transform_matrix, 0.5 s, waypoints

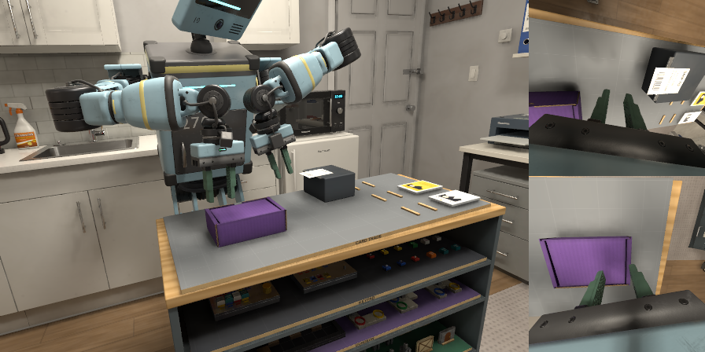R 504 -79 110, 7 -5 -100, 21 -98 6, 43. L 412 126 113, 9 26 -96, 9 96 27, 26. Base. Camera 1167 -229 343, -89 35 -28, 38 92 -5
right matrix: 0.975 0.212 0.070 0.504 0.216 -0.975 -0.050 -0.079 0.058 0.064 -0.996 0.110; gripper: 0.043
left matrix: -0.991 0.095 0.092 0.412 0.116 0.959 0.259 0.126 -0.064 0.267 -0.962 0.113; gripper: 0.026
base: 0.000 0.000 0.000

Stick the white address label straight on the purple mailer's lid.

right matrix: 0.826 0.535 -0.175 0.533 0.563 -0.795 0.228 -0.103 -0.017 -0.286 -0.958 0.130; gripper: 0.000
left matrix: -0.999 -0.030 -0.017 0.394 -0.032 0.675 0.738 0.177 -0.011 0.738 -0.675 0.119
